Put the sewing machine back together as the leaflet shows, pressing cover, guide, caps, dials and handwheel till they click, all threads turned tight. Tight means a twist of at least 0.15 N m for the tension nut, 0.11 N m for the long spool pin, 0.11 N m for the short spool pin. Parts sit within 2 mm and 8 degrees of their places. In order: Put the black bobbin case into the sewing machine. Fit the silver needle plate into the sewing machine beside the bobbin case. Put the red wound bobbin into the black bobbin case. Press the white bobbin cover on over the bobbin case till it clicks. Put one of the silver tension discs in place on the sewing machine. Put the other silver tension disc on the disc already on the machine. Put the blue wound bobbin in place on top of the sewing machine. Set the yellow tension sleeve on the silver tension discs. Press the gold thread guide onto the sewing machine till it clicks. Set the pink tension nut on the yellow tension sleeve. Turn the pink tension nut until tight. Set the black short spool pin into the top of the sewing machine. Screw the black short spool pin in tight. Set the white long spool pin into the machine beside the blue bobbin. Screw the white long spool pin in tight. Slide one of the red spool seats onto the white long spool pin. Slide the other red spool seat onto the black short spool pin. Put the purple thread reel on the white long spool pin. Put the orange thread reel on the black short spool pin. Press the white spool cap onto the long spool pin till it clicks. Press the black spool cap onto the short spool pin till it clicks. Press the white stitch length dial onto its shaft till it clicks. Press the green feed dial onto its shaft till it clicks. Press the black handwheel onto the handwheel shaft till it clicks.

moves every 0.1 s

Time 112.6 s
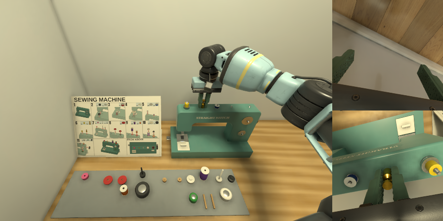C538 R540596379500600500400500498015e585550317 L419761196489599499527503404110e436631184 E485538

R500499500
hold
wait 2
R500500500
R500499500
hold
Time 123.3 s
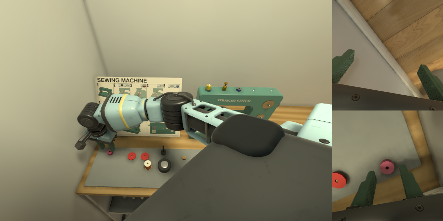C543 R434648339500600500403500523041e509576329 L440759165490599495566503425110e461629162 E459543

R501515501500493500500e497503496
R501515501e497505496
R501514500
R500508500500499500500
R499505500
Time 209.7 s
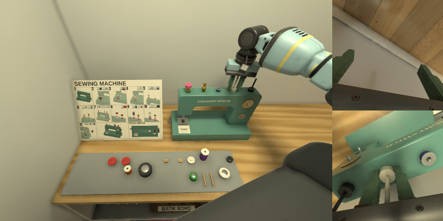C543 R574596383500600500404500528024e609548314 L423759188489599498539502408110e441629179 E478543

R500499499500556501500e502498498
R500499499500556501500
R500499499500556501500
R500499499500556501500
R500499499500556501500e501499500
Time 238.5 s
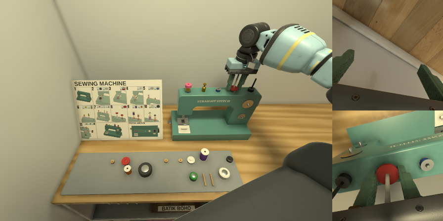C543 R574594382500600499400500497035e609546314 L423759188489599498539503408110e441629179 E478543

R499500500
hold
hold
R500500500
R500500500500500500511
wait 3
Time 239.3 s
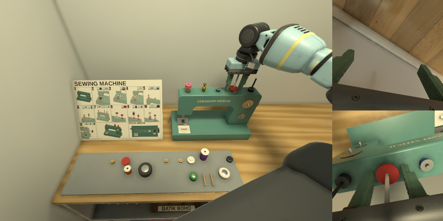C543 R574594382500600499400500497046e609546314 L423759188489599498539503408110e441629179 E478543

R500497500
R500490500
R500482500
R500475500
R500470500e496486502
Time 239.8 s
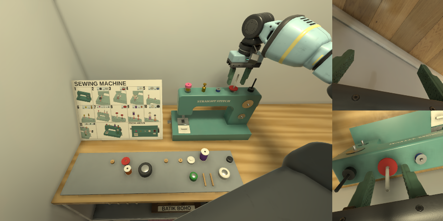C543 R573585382499600499400499498046e608544315 L423759188489599498539503408110e441629179 E478543

R499468499
R493472495
R483480490
R469488482500500500505
R456497474
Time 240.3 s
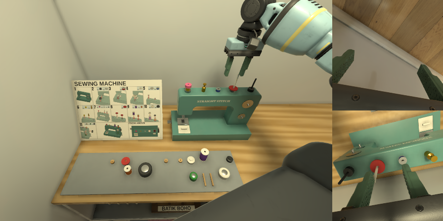C543 R564574377499600500400499498051e606539315 L423759188489599498539503408110e441629179 E478543

R448503469e493500505
R445506468e489500507
R445510470e485501509
R446517473500500500500e480504511
R449526476e478507512
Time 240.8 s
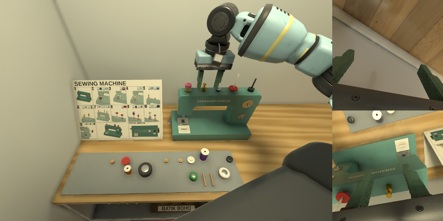C543 R535580361500600500400500498051e600540319 L423759188489599498539503408110e441629179 E478543

R450534479e476511512
R452539480e474514512
R452539481
R453542482
R452541482
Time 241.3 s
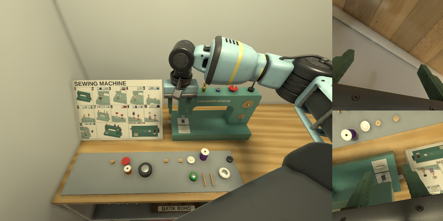C543 R509601350500600500400500498051e584548326 L423759188489599498539503408110e441629179 E478543

R452540482
R453541482e460518506
R453541481e458518503
R452540482e455520500
R452540482e454522497
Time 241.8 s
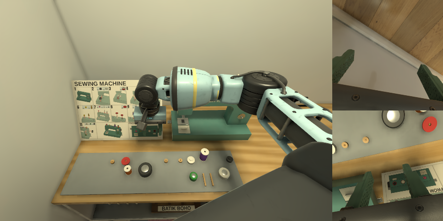C543 R483623340500600500400500498051e562558328 L423759188489599498539503408110e441629179 E478543

R453542481e453523493
R453540482e453522490
R454538483
R461535485
R469526488
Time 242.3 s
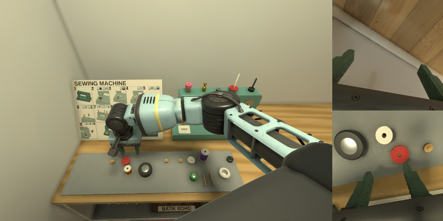C543 R461643330500600500400500497051e537570321 L423759188489599498539503408110e442629178 E478543

R478518492
R486511495
R494506498
R498502499
hold
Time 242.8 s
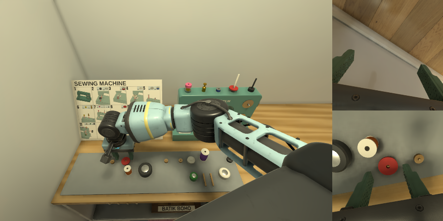C543 R455647328500600500400500497051e529573317 L423759188489599498539503408110e442629178 E478543

hold
hold
R500503500
R500506500
R500510500
R499511500
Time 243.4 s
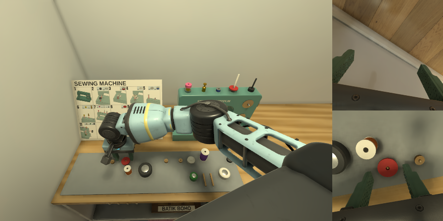C543 R455649328500600500400500497051e529575317 L423759188489599498539503408110e442629178 E478543

R500512499
R500510500
R500507501
R500505500
hold
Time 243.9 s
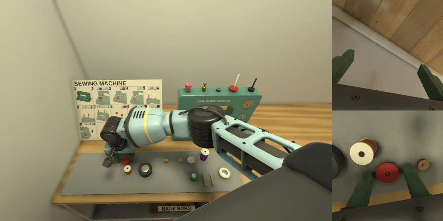C543 R455654328500600500400500497051e528577315 L423759188489599498539503408110e442629178 E478543

R500501500
hold
R500500500500500500482
hold
hold
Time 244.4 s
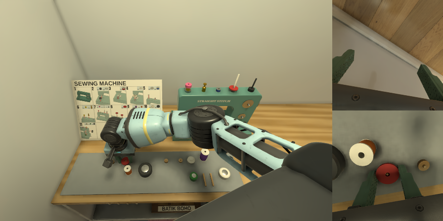C543 R455654328500600500400500497037e528577315 L423759188489599498539503408110e442629178 E478543

hold
hold
R500500500500500500494
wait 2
R500497500
R501492500
R507486503e508489508
R515480506
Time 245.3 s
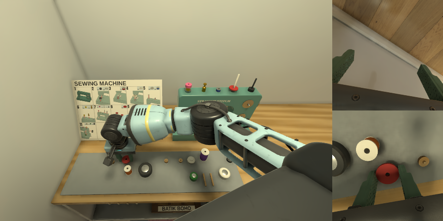C543 R457650329500600500400500497037e530575317 L423759188489599498539503408110e442629178 E478543

R530474512
R543471516
R550468519
R553466520e553478514
R554466520e553476510
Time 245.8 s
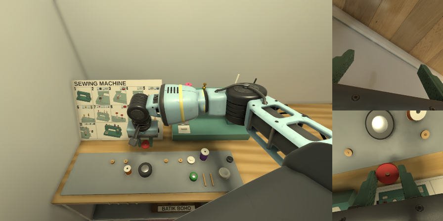C543 R481634338499600500400499497037e553566326 L423759188489599498539503408110e441629179 E478543

R554466520e551478505
R553467520e550481501
R553466521e548481497
R554468520e546482494
R553466521e544482491
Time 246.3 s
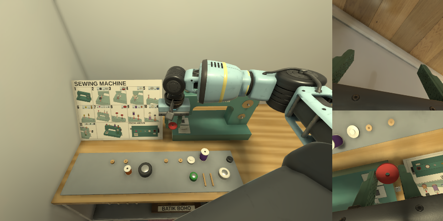C543 R510616349499600500400499497037e581555326 L423759188489599498539503408110e441629179 E478543

R553468520e541484489
R553466521e539484486
R553467520e535486485
R553466521e531486485
R553468520e528488485
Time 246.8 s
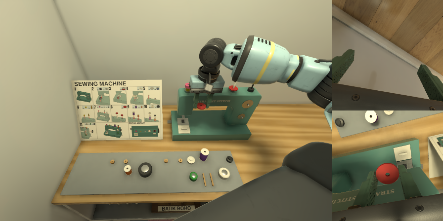C543 R538598361499600500400499497037e601547319 L423759188489599498539502408110e441629179 E478543

R553466520e525489485
R553466520e521489486
R553467521
R553467521
R553467521
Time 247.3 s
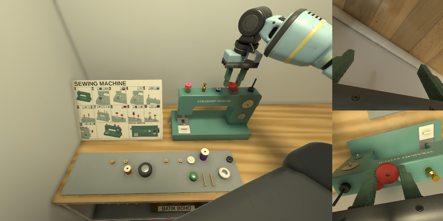C543 R567580372499600500400499497037e612542312 L423759188489599498539503408110e441629179 E478543

R553467521
R552468520
R547473518
R539479515e496487501
R527490511
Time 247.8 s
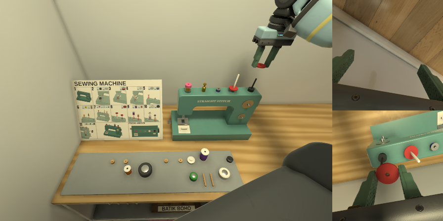C543 R591565381499600499400499498037e612536311 L423759188489599498539503408110e442629178 E478543

R516499507
R507505504
R502507502
hold
hold
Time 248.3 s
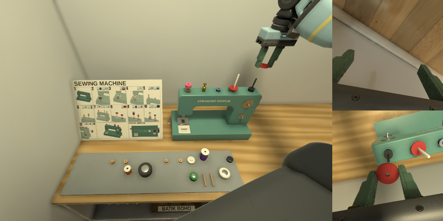C543 R594567382500600500400500497037e612536311 L423759188489599498539503408110e442629178 E478543

hold
R500504500
R500508500
R499513501
R499516501
R499518501
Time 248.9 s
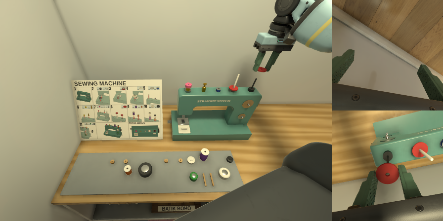C543 R594572383500600500400500497037e613538311 L423759188489599498539503408110e442629178 E478543

R499517501500500501500
R499515500
R500513500
R500511500
R500510500
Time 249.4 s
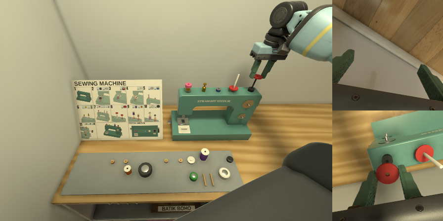C543 R594580383499600500400499497037e614541310 L423759188489599498539503408110e442629178 E478543

R500512500
R500515500
R500519500
R499520501
R500519500
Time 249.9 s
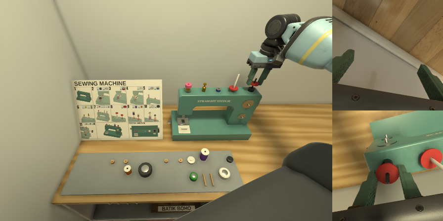C543 R594589383499600500400499497037e615544310 L423759188489599498539503408110e442629178 E478543

R500515500
R500509500
R500504500
hold
hold
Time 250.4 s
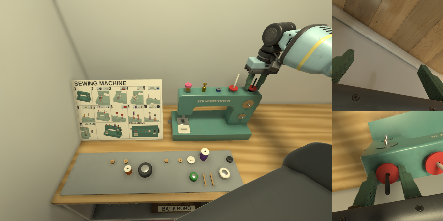C543 R594593383499600500400499497037e615546309 L423759188489599498539503408110e442629178 E478543

R500500500
hold
R500500500500500500510
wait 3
R500499500
R500493500
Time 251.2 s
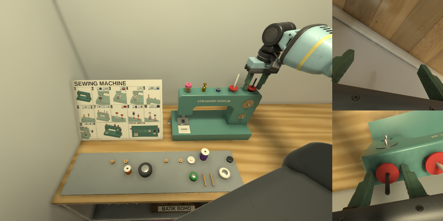C543 R594593383499600500400499497047e615546309 L423759188489599498539503408110e442629178 E478543

R500486500
R500477500e498489501
R499472499
R496475494
R492485488
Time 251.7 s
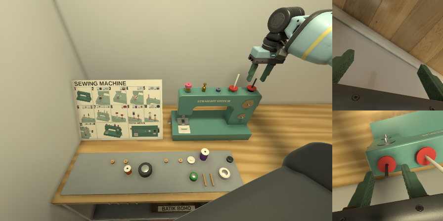C543 R593582382499600500400499497047e615542309 L423759188489599498539503408110e442629178 E478543

R485498479
R478511471
R474522468
R472528468
R470533470
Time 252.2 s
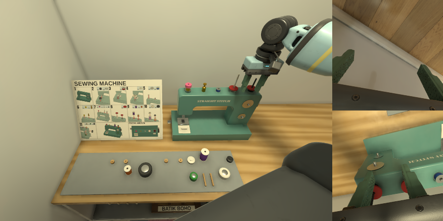C543 R582588368500600500400500497047e622545303 L423759188489599498539503408110e442629178 E478543

R469536472500500500500
R469538474
R470538474e499505501
R469538474
R469537474
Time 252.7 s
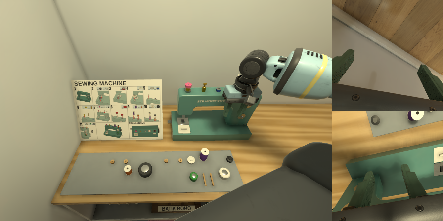C543 R565608353500600501400500497047e623549302 L423759188489599498539503408110e442629178 E478543

R469538473
R469538474
R470537475500500500500
R472535476
R476530480
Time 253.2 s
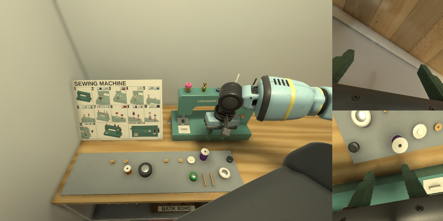C543 R549628339500600500400500497047e617556307 L423759188489599498539503408110e442629178 E478543

R481524484
R487515489
R493508494
R497504497
hold
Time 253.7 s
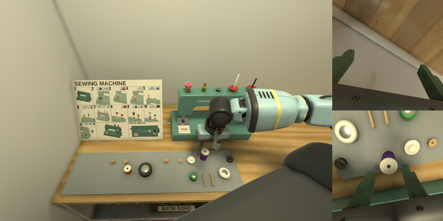C543 R543636334500600500400500497047e613560310 L423759188489599498539503408110e442629178 E478543

hold
hold
R500502501e498497502
R499505501
R499510500
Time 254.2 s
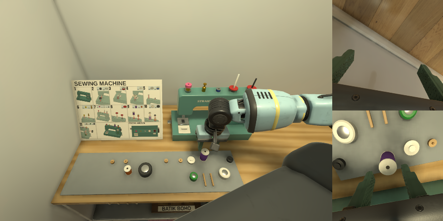C543 R543637334500600500400500497047e613559310 L423759188489599498539503408110e442629178 E478543

R499515499
R500520500
R500523500
R500525500
R500524500
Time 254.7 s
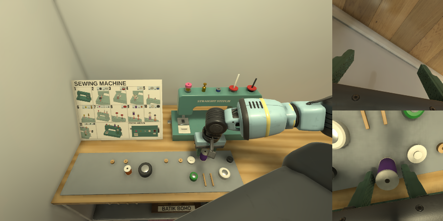C543 R542649333500600500400500497047e610563311 L423759188489599498539503408110e442629178 E478543

R500520500
R500515500
R500510500
R500505500
R500502500
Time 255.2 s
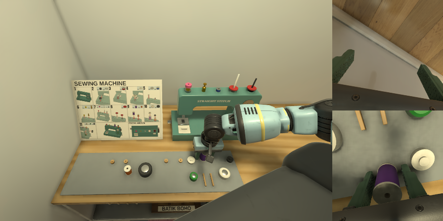C543 R542655334500600500400500497047e609567312 L423759188489599498539503408110e442629178 E478543

hold
hold
R500500500499500500483
hold
hold
hold
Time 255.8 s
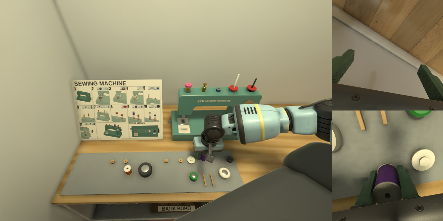C543 R542655334500600499400500497032e609567312 L423759188489599498539503408110e442629178 E478543

R500500500500500500495
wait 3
R500497500
R500492501
R502484503
R505476507
R509466514e510482497
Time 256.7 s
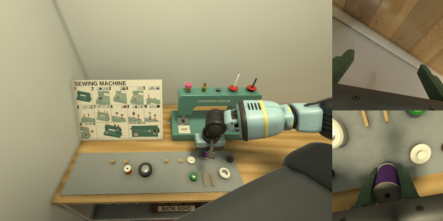C543 R543649335500600500400500497032e611564311 L423759188489599498539503408110e442629178 E478543

R513459520e511479496
R515455522500500500500e512480494
R516454524e510482494
R516453524e507483496
R516453525
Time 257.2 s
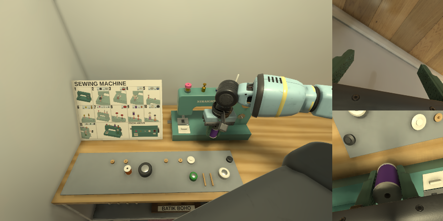C543 R551625347500600500400499497032e616554309 L422759188489599498539503408110e441629179 E478543

R517454524
R516453524
R516453524
R516454525
R516454525
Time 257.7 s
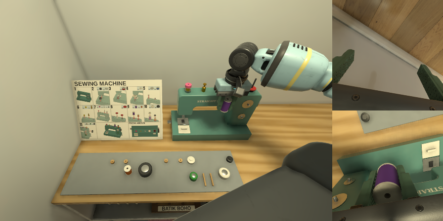C543 R560600360500600499400500497032e617548308 L423759188489599498539503408110e441629179 E478543

R516453524e493484506
R516453524e491483506
R516453524e489484508 Le500500501
R516453525e485483510
R516457524e483483510
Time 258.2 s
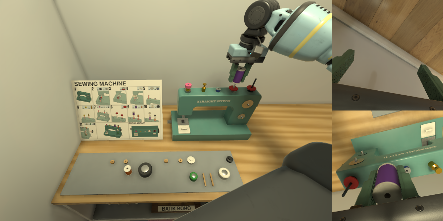C543 R568575373499600499400499497032e611539312 L423759188489599498539502408110e442629178 E478543

R514459522
R512468518
R509483513
R505495508501500500500
R502504504
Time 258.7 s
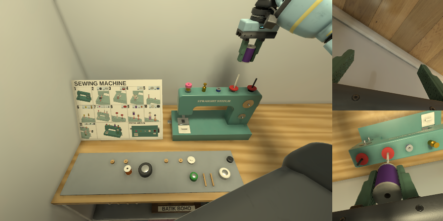C543 R574561382500600500400500497032e604532316 L423759188489599498539503408110e442629178 E478543

R501506501
R500505500
R500502500
hold
hold
R500503500
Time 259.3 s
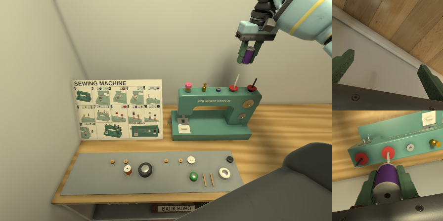C543 R574563382499600500400499497032e604533316 L423759188489599498539503408110e442629178 E478543

R499507501
R499512501
R499515501499500500500
R500516501
R499516501
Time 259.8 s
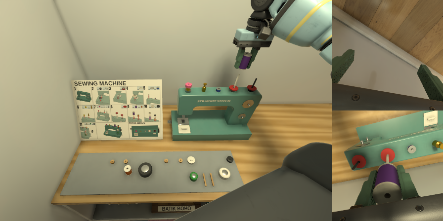C543 R574569382500600499400500497032e605536316 L423759188489599498539503408110e442629178 E478543

R500514500
R500512500
R500509500
R500509500
R500512500
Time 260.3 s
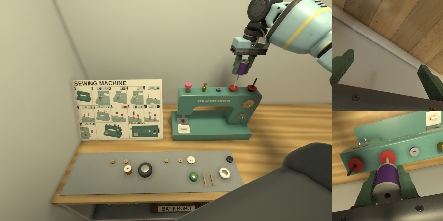C543 R574575383500600499400500497032e606539315 L423759188489599498539503408110e442629178 E478543

R500515500
R500518500
R500520500e502504500
R500521501
R500521500
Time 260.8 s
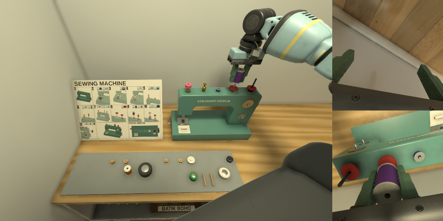C543 R574585383500600499400500497032e607542315 L423759188489599498539503408110e442629179 E478543

R500518500
R500513500
R500507501
R500504501
hold
